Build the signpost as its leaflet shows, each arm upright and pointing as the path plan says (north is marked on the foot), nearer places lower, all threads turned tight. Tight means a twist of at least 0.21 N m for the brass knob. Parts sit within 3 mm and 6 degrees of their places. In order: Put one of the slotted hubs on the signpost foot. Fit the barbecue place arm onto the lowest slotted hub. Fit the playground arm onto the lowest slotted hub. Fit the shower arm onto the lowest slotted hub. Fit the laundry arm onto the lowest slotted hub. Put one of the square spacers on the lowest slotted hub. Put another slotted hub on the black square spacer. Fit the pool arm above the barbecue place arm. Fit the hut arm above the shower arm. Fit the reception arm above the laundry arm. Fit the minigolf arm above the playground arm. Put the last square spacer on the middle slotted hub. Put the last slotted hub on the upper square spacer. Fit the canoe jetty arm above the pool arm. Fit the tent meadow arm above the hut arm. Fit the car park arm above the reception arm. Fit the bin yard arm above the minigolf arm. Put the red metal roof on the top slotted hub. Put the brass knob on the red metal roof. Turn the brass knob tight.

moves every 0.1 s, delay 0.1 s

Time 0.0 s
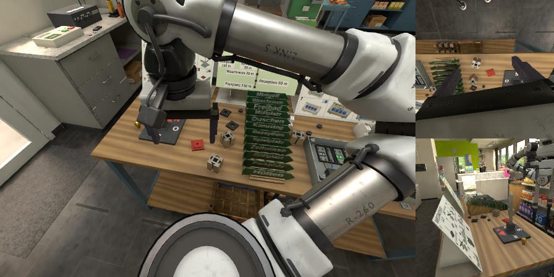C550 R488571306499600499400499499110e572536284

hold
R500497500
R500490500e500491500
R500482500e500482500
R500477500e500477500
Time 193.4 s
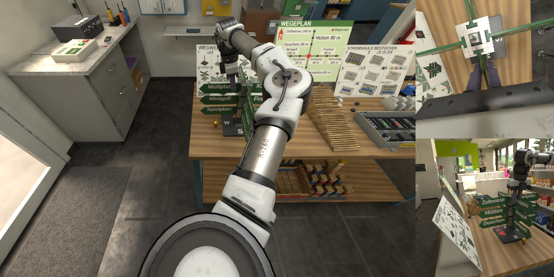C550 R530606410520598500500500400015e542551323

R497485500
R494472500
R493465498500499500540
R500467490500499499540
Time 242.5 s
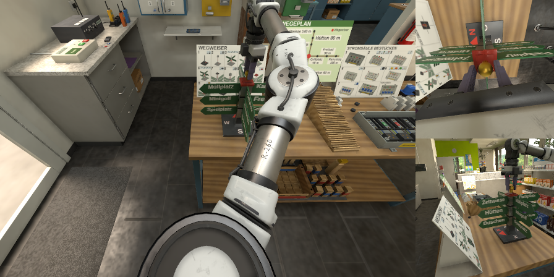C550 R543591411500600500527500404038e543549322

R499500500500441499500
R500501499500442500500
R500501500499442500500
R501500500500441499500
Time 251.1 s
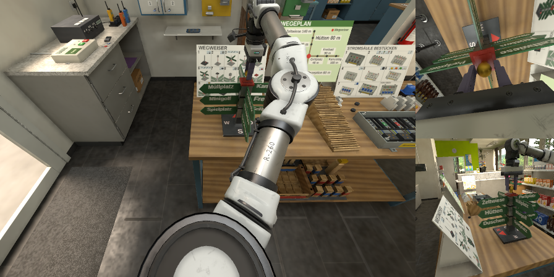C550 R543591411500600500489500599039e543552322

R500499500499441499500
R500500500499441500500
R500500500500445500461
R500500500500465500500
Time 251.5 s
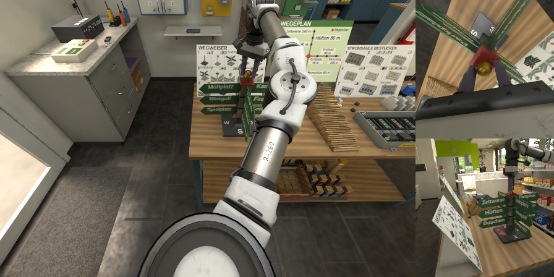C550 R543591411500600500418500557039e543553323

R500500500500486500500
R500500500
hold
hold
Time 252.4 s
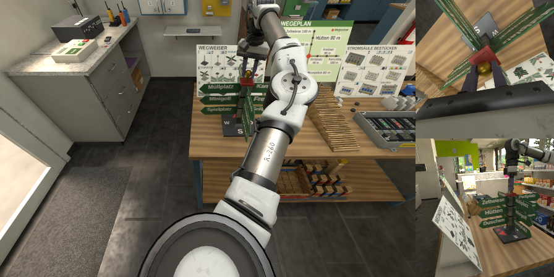C550 R543591410500600500413500549028e544553323

R500500500500558500500
R500500500501559500500
R499500500501559500500
R499500501501559501500
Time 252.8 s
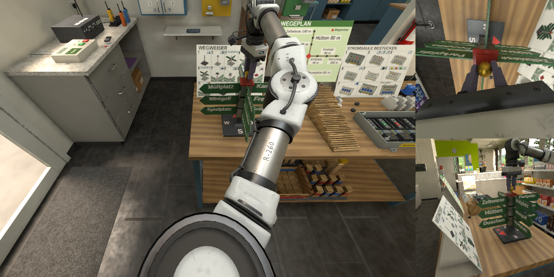C550 R543591410501600500479500598028e543552322

R499500501501559501500
R499500501501559501500
R500500501501559500500
R500500501501559500500
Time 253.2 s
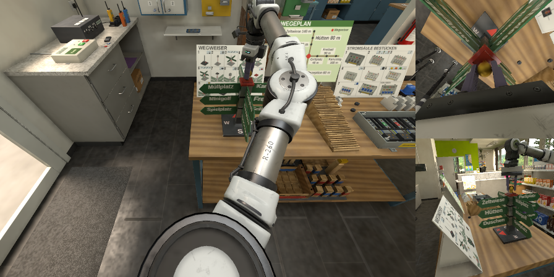C550 R543591410500600499560501580028e543552323

R500500501501559500500
R500500502501559500500
R500500502501559500500
R500500502501559500500
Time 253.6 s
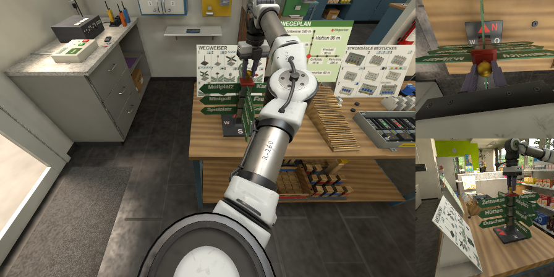C550 R543591410500600499598501519028e543551323

R500500502501559500500
R500500502501559500500
R500500502501559500500
R500500502501559500500
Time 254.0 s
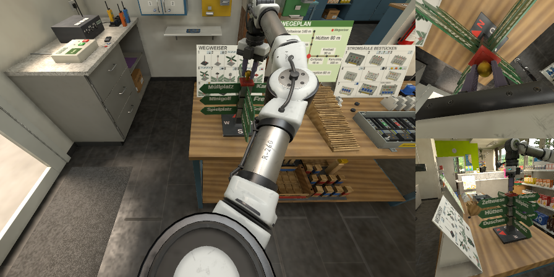C550 R543591410499600499572500430028e543551322

R501500502501559500500
R501500501501559500500
R501500501501560500500
R501500501501560500500
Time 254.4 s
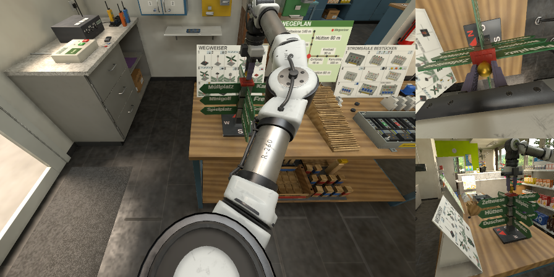C550 R543591410500600499495499400028e543550322

R501500501501559500500
R500500501501559500500
R500500501501555500500
R500500501501535499500
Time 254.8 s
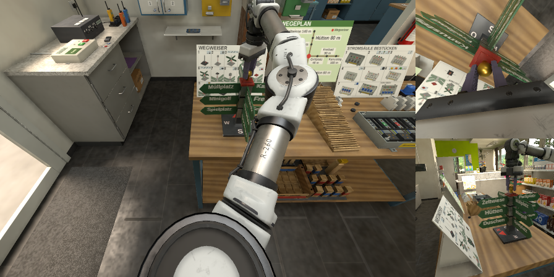C550 R543591410499600499428499430028e542549322

R501500501501514499500
hold
hold
R500500500501500499510
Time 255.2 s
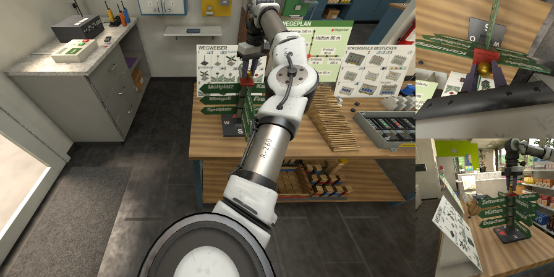C550 R543591410499600500410499456028e542549322

hold
hold
hold
hold
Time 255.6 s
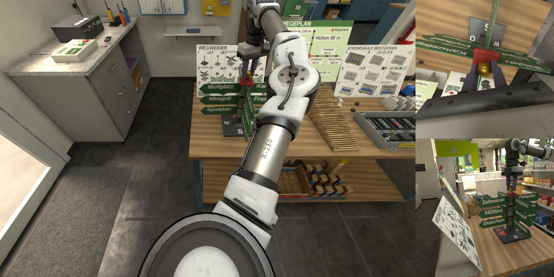C550 R543591410499600500410499456035e543549321

hold
R501500501500496500500
R500500500500476500500
R500500500499455500500
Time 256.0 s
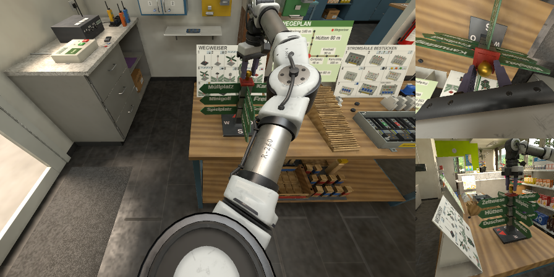C550 R543591411500600500413500451038e543549321

R500500500499443499500
R500500501500441499500
R500500500500441500500
R500500500500441500500
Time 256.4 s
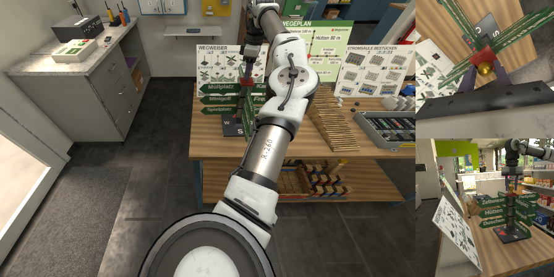C550 R543591411500600500464500407038e543549322

R500500500500441499500
R500500500500441499500
R500500500499441499500
R500500500499441500500
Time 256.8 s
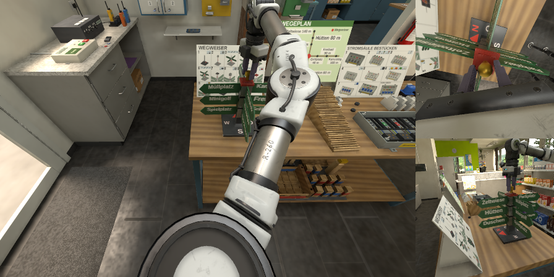C550 R543591411500600500547500412038e543550322

R500500500500441500500
R500500500500441500500
R500500500500441499500
R500500500500441499500
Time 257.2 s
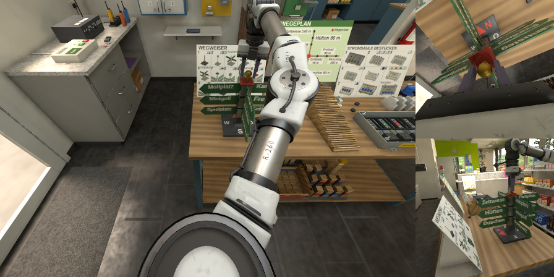C550 R543591410500600500597500477038e543551322

R500500500500441500500
R500500500499441500500
R500501500499441499500
R500501500500441499500
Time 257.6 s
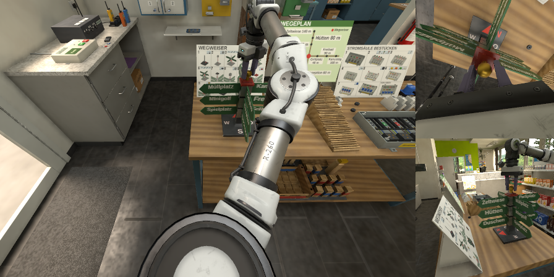C550 R543591411500600500575500566038e543552322

R500500500500441500500
R500500500499441500500
R500500500499441500500
R500500500500441500500
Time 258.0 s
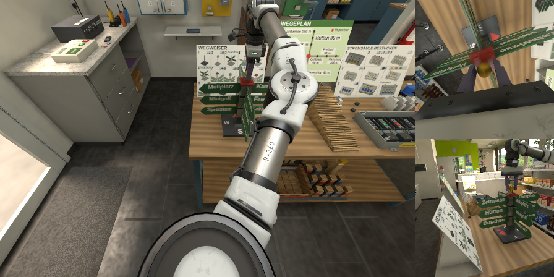C550 R543591411500600500500500600038e543552322

R500500500500441500500
R500500500500441499500
R500500500500441499500
R500500500500445499461
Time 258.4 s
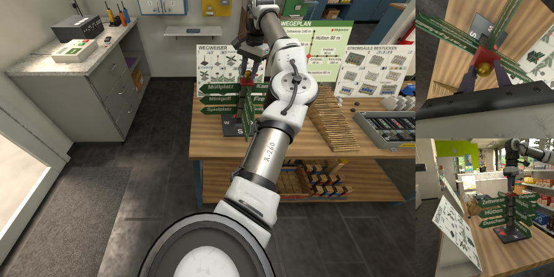C550 R543591411500600500432500573038e544553322

R500500500499465500500
R500500500499486500500
R500500500
hold
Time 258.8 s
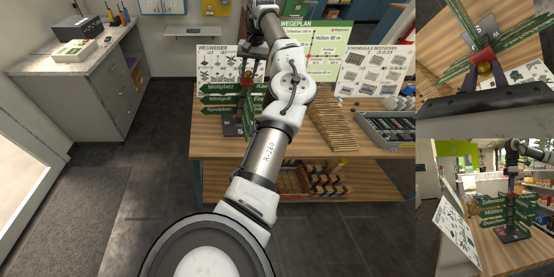C550 R543591410500600500404500529029e543553323

hold
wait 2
R500500500500524500500
R500500500501548500500
R500500500501558500500
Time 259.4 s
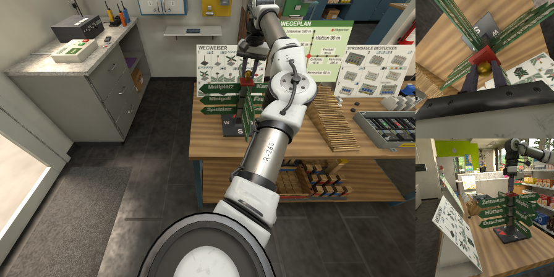C550 R543591410500600500413500549028e543553323

R500500500501558501500
R499500500501559501500
R499500500501560501500
R499500501501559501500
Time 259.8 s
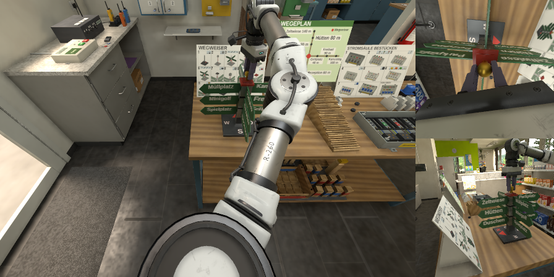C550 R543591410500600500469500595028e543553322

R499500501501559501500
R499500501501559500500
R499500501501559500500
R499500501501559500500
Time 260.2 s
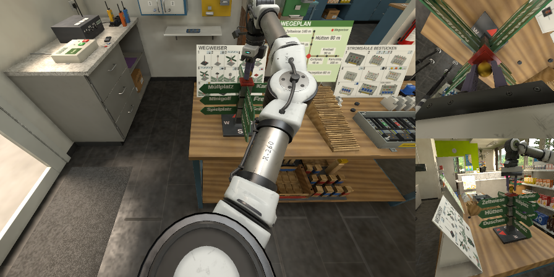C550 R543591410500600499551501586028e543552323

R500500502501559500500
R500500502501559500500
R500500502501559500500
R500500502501559499500
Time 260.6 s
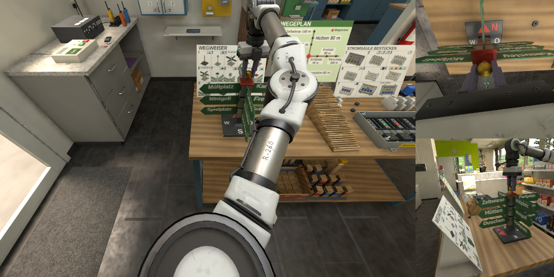C550 R543592410499600499598501518028e543552323

R500500502501559499500
R500500502501559500500
R500500502501559500500
R501500502501559500500
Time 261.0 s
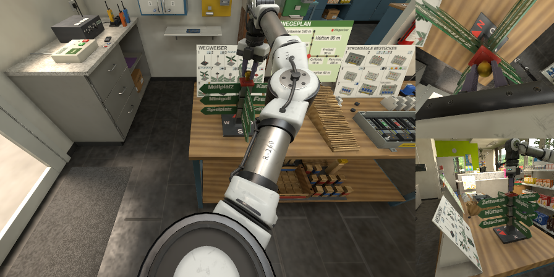C550 R543592410500600500572500430028e543551322

R501500502501559500500
R501500501501560500500
R501500501501560500500
R501500501501559500500
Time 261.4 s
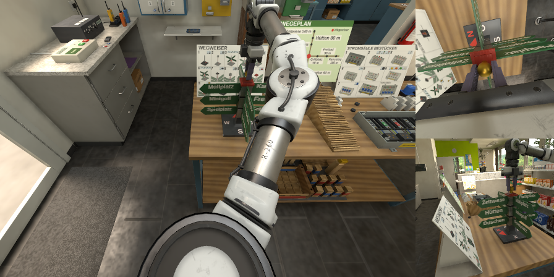C550 R543592410500600499494499400028e543550322

R501500501501559500500
R501500501501559500500
R501500501501555500500
R501500501501536500500
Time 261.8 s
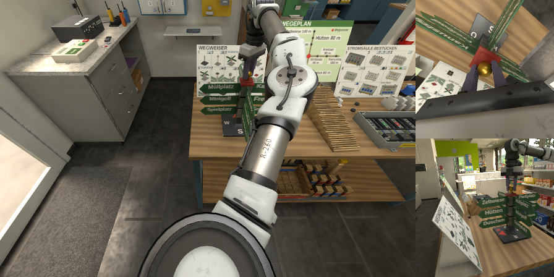C550 R543592410500600499422499438028e542549322

hold
hold
R500500500501500499500
hold
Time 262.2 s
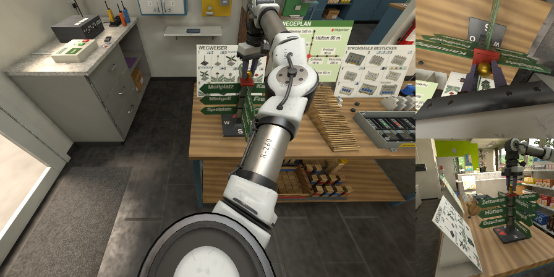C550 R543592410499600500410499456028e542549322

hold
R501500500500500499510
hold
hold
